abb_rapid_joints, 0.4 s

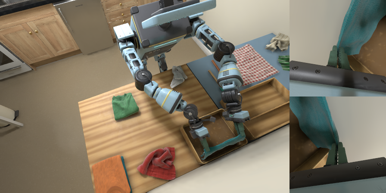R joints 123 5 -97 41 47 -39 -24, 861 -81 943, 88 6 -47, 47 -10 88, 4. L joints 122 12 -93 47 47 -39 -26, 863 131 940, 88 -6 -48, -48 -14 -86, 6. Torso joints 325. Base. Camera 847 -377 1704, -45 13 -88, 36 93 -5
T_ROB_R: MoveAbsJ [123.3,4.9,-96.5,41.5,46.6,-39.3,-24.2], vmax, fine, tool0;
T_ROB_R: g_MoveTo 4.0;
T_ROB_L: MoveAbsJ [122.0,12.2,-92.9,46.6,46.8,-38.7,-26.4], vmax, fine, tool0;
T_ROB_L: g_MoveTo 5.6;
Set_torso [324.9];
Set_base [0.0,0.0,0.0];

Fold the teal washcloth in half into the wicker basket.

T_ROB_R: MoveAbsJ [123.3,5.0,-96.6,41.7,46.3,-39.4,-23.8], vmax, fine, tool0;
T_ROB_R: g_MoveTo 0.0;
T_ROB_L: MoveAbsJ [122.0,12.3,-93.1,46.8,46.2,-38.8,-25.8], vmax, fine, tool0;
T_ROB_L: g_MoveTo 7.2;
Set_base [-0.1,-0.1,0.0];
